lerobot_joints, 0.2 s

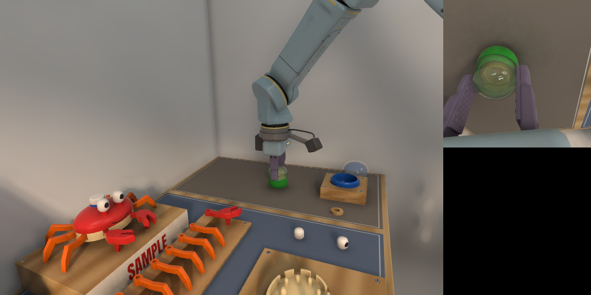R joints 18 35 -8 101 -7 52 -43, 534 -208 41, 0 0 -100, 0 100 0, 45. Torso joints 396. Camera 347 394 303, 45 -84 -29, -89 -46 -6
{"j1.pos": 18.2, "j2.pos": 35.2, "j3.pos": -7.8, "j4.pos": 100.7, "j5.pos": -7.4, "j6.pos": 51.9, "j7.pos": -42.5, "grip.pos": 63, "t1.pos": 395.8}

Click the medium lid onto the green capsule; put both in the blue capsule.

{"j1.pos": 19.2, "j2.pos": 36.6, "j3.pos": -6.9, "j4.pos": 100.9, "j5.pos": -6.1, "j6.pos": 50.8, "j7.pos": -43.2, "grip.pos": 50, "t1.pos": 395.1}
